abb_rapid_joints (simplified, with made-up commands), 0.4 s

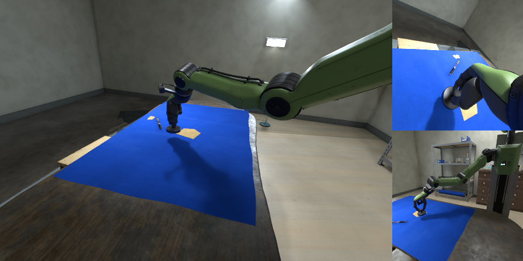R joints 41 30 52 -68 39, 621 -517 656, -2 1 -100, 58 -82 -1, 14, tips 16 32 124, 23 61 125, 6 61 125, -10 42 56. Torso joints 505. Camera 393 124 939, 18 -89 -42, -97 -23 7
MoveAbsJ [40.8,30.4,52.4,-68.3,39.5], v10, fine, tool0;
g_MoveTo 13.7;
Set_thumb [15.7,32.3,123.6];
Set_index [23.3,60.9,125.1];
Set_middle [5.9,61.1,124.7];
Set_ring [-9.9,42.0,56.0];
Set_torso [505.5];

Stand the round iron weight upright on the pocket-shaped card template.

MoveAbsJ [41.5,35.4,43.6,-63.4,45.7], v200, fine, tool0;
g_MoveTo 0.4;
Set_thumb [17.0,52.4,116.6];
Set_index [21.8,49.8,122.0];
Set_middle [5.7,51.5,120.5];
Set_ring [-9.8,41.3,56.5];
